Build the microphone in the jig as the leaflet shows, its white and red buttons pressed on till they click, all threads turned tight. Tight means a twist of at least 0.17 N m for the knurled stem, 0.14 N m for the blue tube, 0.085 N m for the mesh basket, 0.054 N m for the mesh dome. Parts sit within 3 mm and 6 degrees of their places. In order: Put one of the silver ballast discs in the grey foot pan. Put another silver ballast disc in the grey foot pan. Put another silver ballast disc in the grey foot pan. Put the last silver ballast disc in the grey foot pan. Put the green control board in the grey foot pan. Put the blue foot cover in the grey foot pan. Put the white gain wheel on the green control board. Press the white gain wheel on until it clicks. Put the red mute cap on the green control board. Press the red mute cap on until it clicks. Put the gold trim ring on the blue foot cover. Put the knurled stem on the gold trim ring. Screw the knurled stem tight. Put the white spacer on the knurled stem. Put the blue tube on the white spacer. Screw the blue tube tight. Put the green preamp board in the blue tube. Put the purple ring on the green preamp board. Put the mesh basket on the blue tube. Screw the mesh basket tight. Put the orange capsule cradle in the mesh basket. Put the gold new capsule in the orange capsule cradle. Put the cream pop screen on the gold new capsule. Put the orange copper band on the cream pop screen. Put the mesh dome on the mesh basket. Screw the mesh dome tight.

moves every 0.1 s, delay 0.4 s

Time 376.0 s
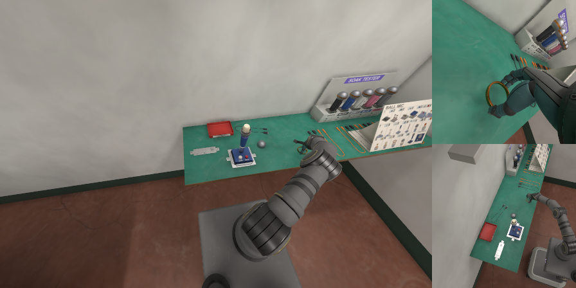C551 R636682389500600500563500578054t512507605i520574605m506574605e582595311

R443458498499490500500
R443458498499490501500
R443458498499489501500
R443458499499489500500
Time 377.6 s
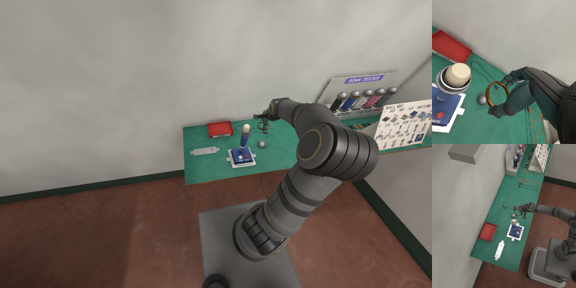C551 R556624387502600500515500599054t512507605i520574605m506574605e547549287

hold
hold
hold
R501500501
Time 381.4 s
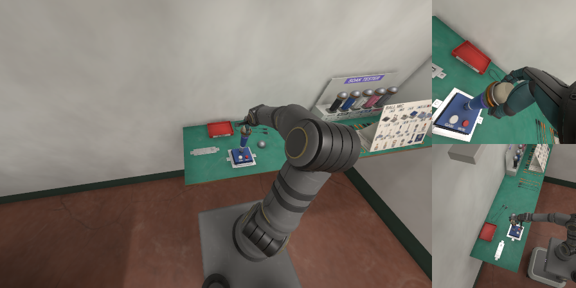C551 R540635386502600499506501600057t512505605i520575605m506575605e546550292

hold
hold
hold
R500500500
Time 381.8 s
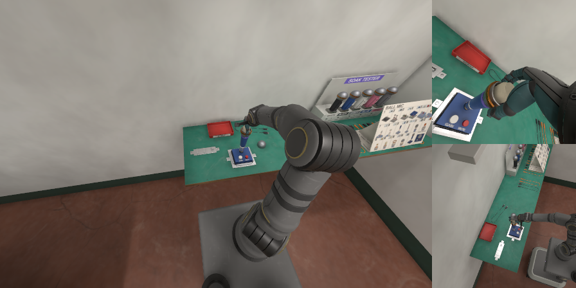C551 R540635386502600499506501600064t512501605i520578605m506579605e546550292

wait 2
R500490500t501498500i500502500m500502500
R502480501
R511469506500501501500
R522468513500502501500
R537488521500503501500e522509511
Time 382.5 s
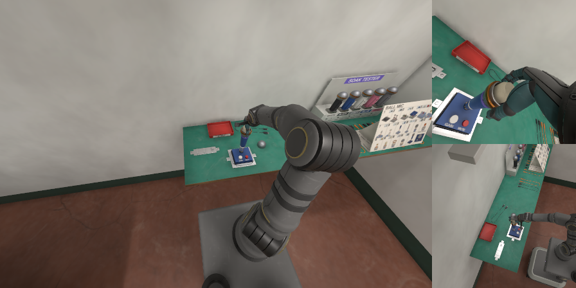C551 R540634386502600499506501600067t512500605i520579605m506579605e546550291

R547514526500504501500e531518523
R552537528500505501500e534525531
R551547527501505500500
R548552526501504500500
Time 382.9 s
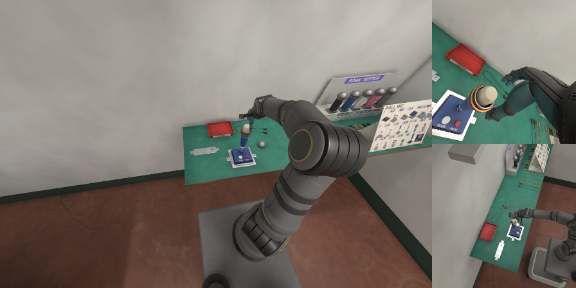C551 R547625390501600499508501600070t513498605i520580605m506581605e549550291

R545554524501504500500
R537559520501503500500
R527564515501503500500
R516565509
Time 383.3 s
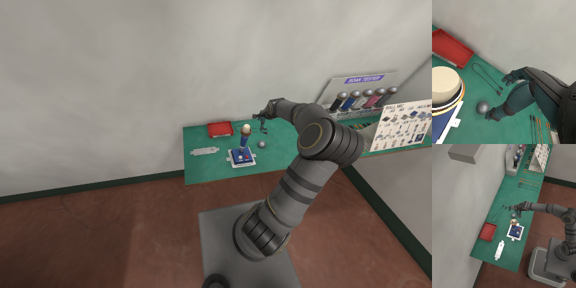C551 R566640400500600499514501599070t513498605i520580605m506581605e561560303

R508561505
R502548502
R500533501
R500517500
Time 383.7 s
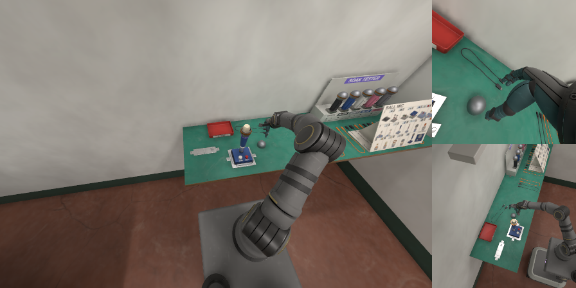C551 R577663406499600499518501598070t513498605i520580605m506581605e567575314

hold
hold
hold
hold
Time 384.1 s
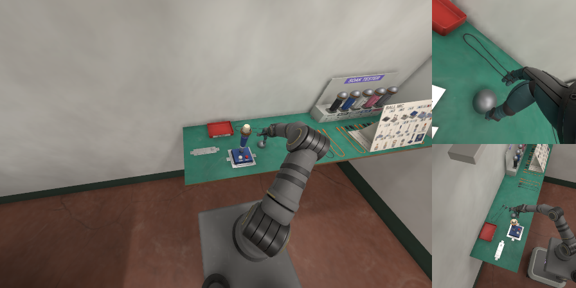C551 R578677406499600500518500598070t513498605i520580605m506581605e567582319

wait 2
R500508500
R500517500
R500525500
R500527500
R500523500
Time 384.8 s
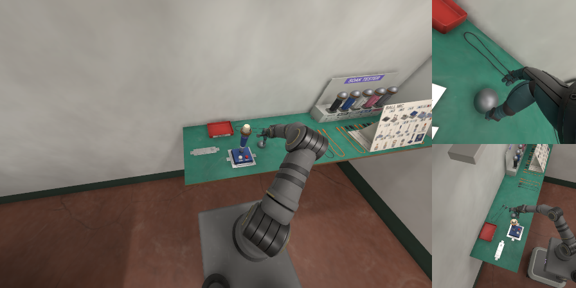C551 R578678406500600500518500598070t513498605i520580605m506581605e566583319

R500516500
R500508500
hold
hold
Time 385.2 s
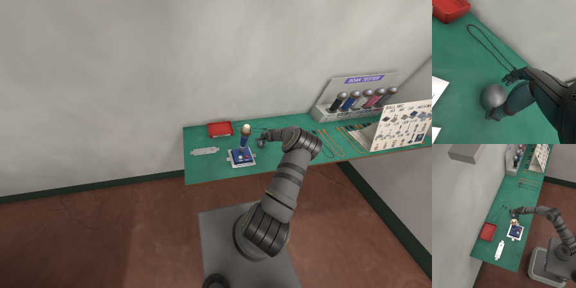C551 R578687406499600500518500598070t513498605i520580605m506581605e566588322

hold
Rt500505500i500496500m500495500
hold
Ri500496500m500495500
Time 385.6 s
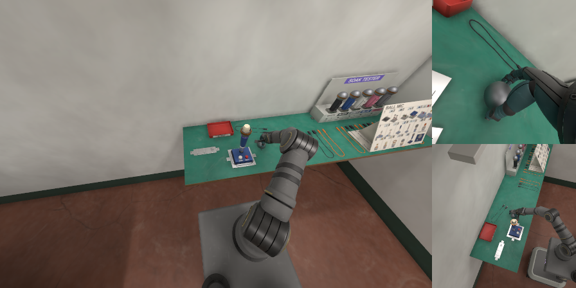C551 R578689406500600500518500598070t513498605i520580605m506581605e566590323

Rt500504500i500496500m500495500
Rt500504500i500496500m500495500
Rt500504500i500496500m500495500
Rt500504500i500496500m500495500
Rt500499500i500496500m499500500
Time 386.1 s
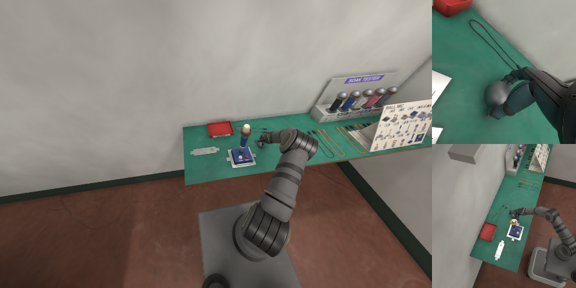C551 R578689406500600500518500598059t513503605i520576605m506575605e566590323

Ri500499500m500501500
Rt500505500m500498500
Rt500509500i500498500m500496499
hold
R500497500i499497500m500496499
R500492500
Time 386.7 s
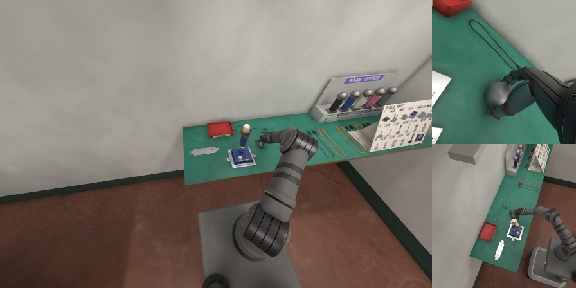C551 R578689406500600500518500598053t513505605i520572605m505572605e566590323

R500487500m500496500
R500483500
R500485500
R500491500
R499496500
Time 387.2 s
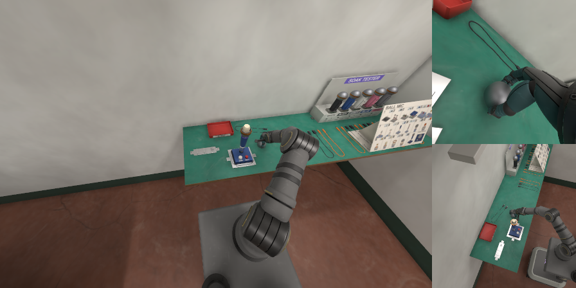C551 R578687406500600500518500598053t513506605i520572605m505571605e566588322

hold
hold
R500500500
R500495500
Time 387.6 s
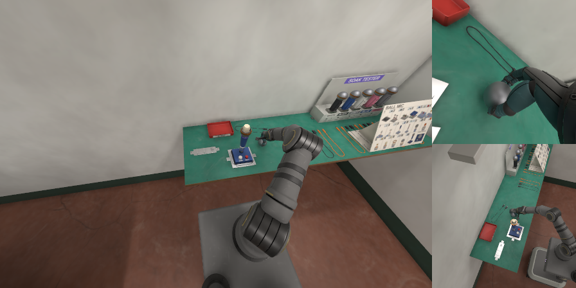C551 R578683406500600500518500598053t513506605i520572605m505571605e566586321

R500486500
R499471500
R499455500
R497442498e503470478
R495433497
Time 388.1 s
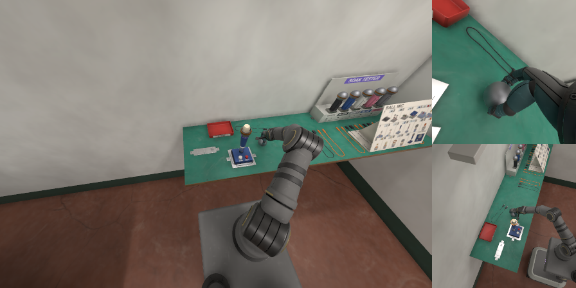C551 R578681406500600500518500598053t513506605i520572605m505571605e566584320

R488432494499499500500
R476434489499497500500
R467438483499496500500
R461441480499496500500
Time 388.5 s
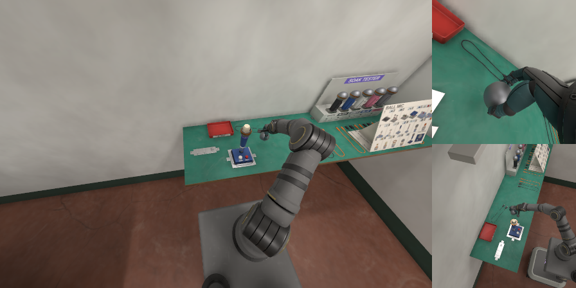C551 R577662406500600500518500598053t513506605i520572605m505571605e566574313

R459444479499496500500
R457446478499496500500
R454457477499496501500
R451475475499496501500
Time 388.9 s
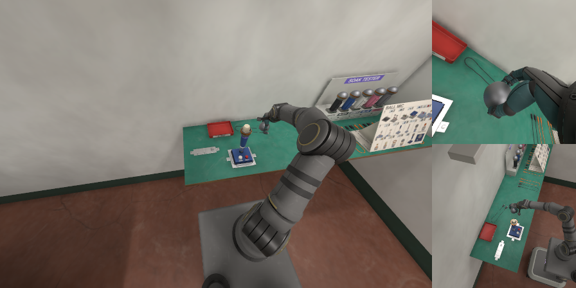C551 R567638400500600500514500599053t513506605i520572605m505571605e560560302

R456491477499496501500
R466501483499497500500
R480503490499498500500
hold
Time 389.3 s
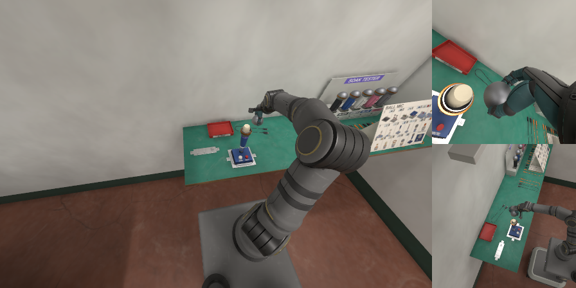C551 R550622392500600499509501600053t513506605i520572605m505571605e550551291

hold
R500500500
hold
hold
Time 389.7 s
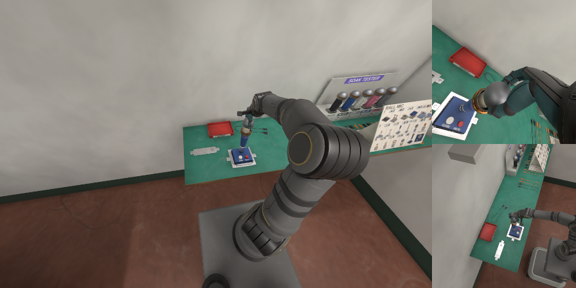C551 R541622387500600498506502600053t513506605i520572605m505571605e545548288

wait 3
R500507501500500501500
R501514501e508503505
R501518501
R501517501
R499513501
R500510501
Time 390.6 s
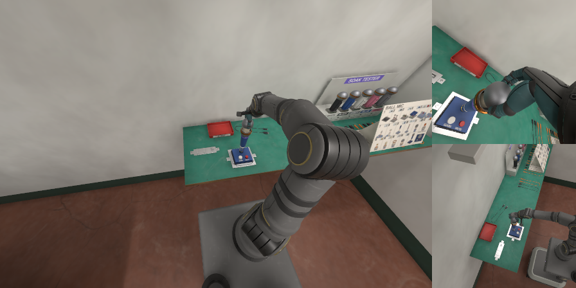C551 R540624387500600498506502600053t513506605i520572605m505571605e546549289

R500507500
R501506500
hold
hold
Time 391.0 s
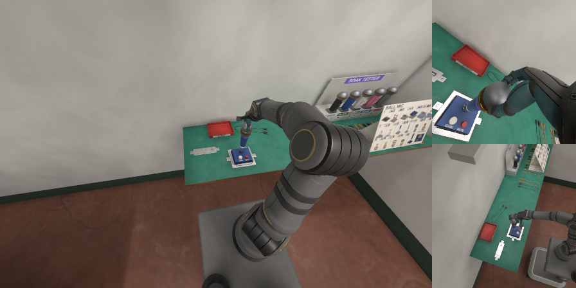C551 R540630387499600498506502600053t513506605i520572605m505571605e548550291

R500502501
hold
hold
R500502500500507500500
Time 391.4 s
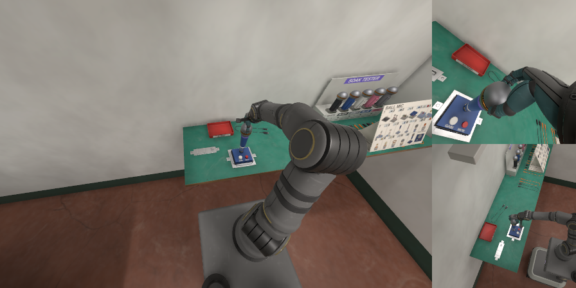C551 R540631387499600498506502600053t513506605i520571605m505571605e548550291

R500502500500515500500
R500501500500524500500
R501501501500531500500
R501501501500539500500
R501501501500546500500
R501501501500553500500
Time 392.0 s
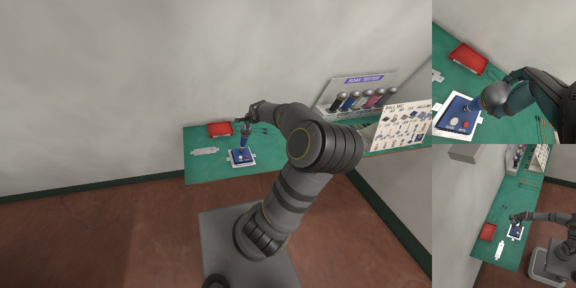C551 R540631387499600498517502598053t513506605i520571605m505571605e544549292

R501501500500557499500e494516532
R500501500500558499500
R500501500500559499500
R500501500499559500500
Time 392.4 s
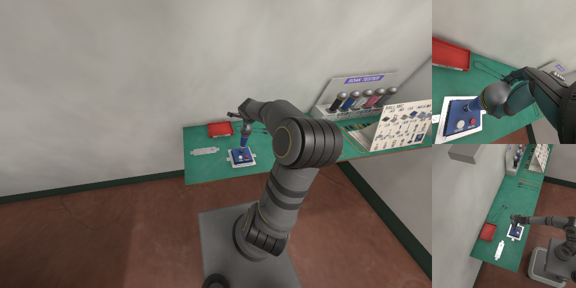C551 R541631387497600499563503578053t513506605i520571605m505571605e538551297

R500501500499557500500
R500501500499551500500
R500501499500544500500
R500501499500535500500
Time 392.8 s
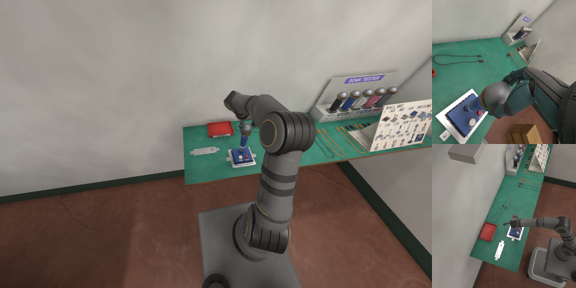C551 R541631387498600501599502514053t512506605i519571605m505571605e536559311

R500501500500526500500
R499501500499515500500
hold
hold
